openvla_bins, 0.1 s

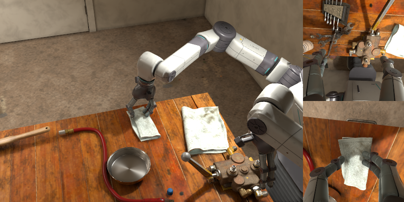R -48 49 1357, -18 78 60, 88 -14 44, 40, tips 0 -29 146, 12 28 147, -12 28 146. L 295 177 973, 0 74 68, -27 -65 71, 126, tips 0 75 145, 12 -74 147, -12 -74 147. Camera 1853, 0 -73 -68

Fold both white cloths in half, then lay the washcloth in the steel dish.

127 127 124 129 130 127 83 128 128 128 128 128 128 128 128 128 128 128 128 128 128 128 255 128 128 128 128 128 128 128 128 128
